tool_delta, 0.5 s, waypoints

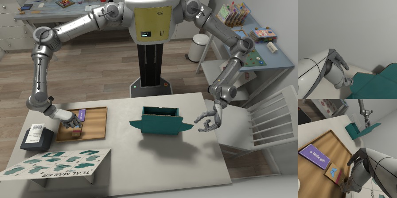R -469 805 295, 3 94 -34, 100 -4 -2, 41, tips 12 11 134, 16 89 135, 7 47 81, -11 43 72. L 251 693 254, -87 44 -25, -28 -1 96, 16, tips 15 -28 135, 17 -74 136, 7 -47 80, -11 -44 71. Base. Camera 873, -1 86 52, 100 1 0

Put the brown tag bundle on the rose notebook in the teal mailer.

R517498548501500502499t500500500i500500500m500500500r500500500 L500500500500500500499t501500500i500500500m500501500r500500500 B500500500
